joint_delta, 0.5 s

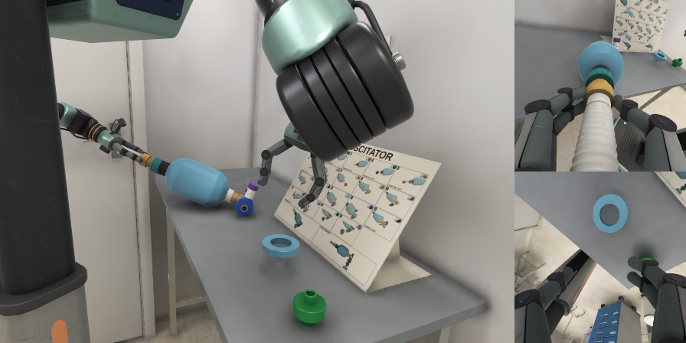R joints -22 38 130 56 -105 109, 249 -261 205, -21 27 -94, 12 -95 -30, 75, tips 0 -46 145, 12 45 146, -12 45 146. L joints -21 47 82 120 -61 -3, 382 342 150, 39 -79 -48, -82 -54 21, 31, tips 0 24 144, 12 -25 146, -12 -24 145. Torso joints 937. Base. Camera -291 -532 396, 82 51 -25, 54 -84 4

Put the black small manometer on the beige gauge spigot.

R446558501487589474502t500499500i500501500m500501500 L589421333511394529485t500461479i500533485m500531486 B500500500
